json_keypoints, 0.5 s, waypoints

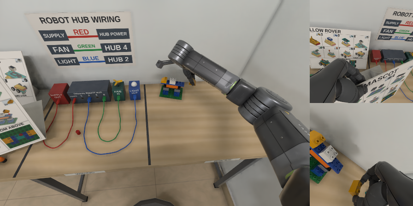R 604 -285 142, -18 -40 -90, 91 -41 0, 16, tips 16 25 124, 15 66 125, 6 46 63, -10 43 56, -22 42 51. L 438 580 352, -12 -64 -76, -94 -17 29, 0, tips 15 -40 124, 21 -52 125, 4 -51 124, -13 -49 121, -28 -50 110. Base. Head -9 45. Camera 96 -10 573, 66 -11 -74, -16 -99 1
{"right": {"points": [625.9, -236.4, 249.8, 587.8, -277.3, 142.1, 620.2, -292.0, 142.2], "thumb": [16.0, 25.3, 124.3], "index": [15.4, 66.2, 125.4], "middle": [6.4, 45.6, 62.8], "ring": [-10.4, 43.3, 55.7], "little": [-22.0, 41.6, 51.1]}, "left": {"points": [452.5, 656.6, 442.7, 428.3, 578.1, 354.6, 447.2, 581.4, 348.8], "thumb": [15.3, -40.2, 123.9], "index": [21.1, -52.3, 125.3], "middle": [4.3, -51.0, 124.5], "ring": [-13.1, -49.1, 121.3], "little": [-27.9, -49.8, 109.5]}, "base": [0.0, 0.0, 0.000], "head": [-0.158, 0.784]}

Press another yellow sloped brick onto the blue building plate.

{"right": {"points": [669.5, -210.7, 257.2, 639.4, -255.5, 149.6, 658.4, -263.5, 149.6], "thumb": [17.8, 43.3, 119.3], "index": [17.2, 48.9, 120.2], "middle": [6.4, 44.8, 63.5], "ring": [-10.7, 43.6, 55.4], "little": [-21.6, 41.6, 51.1]}, "left": {"points": [452.6, 656.6, 443.3, 428.4, 578.1, 355.2, 447.2, 581.5, 349.4], "thumb": [19.3, -78.3, 101.9], "index": [18.7, -27.8, 111.6], "middle": [4.8, -41.9, 119.6], "ring": [-11.3, -44.4, 119.0], "little": [-27.9, -50.4, 109.6]}, "base": [0.1, 0.1, 0.000], "head": [-0.157, 0.783]}
